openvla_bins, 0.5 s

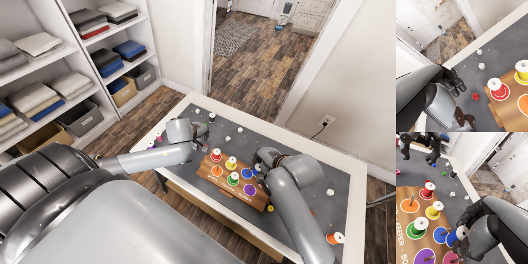R 223 132 619, 0 62 79, -7 -79 61, 25, tips 17 26 123, 25 67 125, 6 68 124, -14 42 57. L 9 45 709, 1 60 80, -47 71 -53, 48, tips 17 -14 124, 26 -79 125, 6 -79 125, -13 -41 66. Camera 723, 0 -61 -80

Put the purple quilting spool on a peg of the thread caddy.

118 116 144 128 128 128 27 128 128 128 128 128 128 128 128 128 128 128 128 39 117 139 127 88 77 127 128 128 128 128 128 128 128 128 128 128 128 129
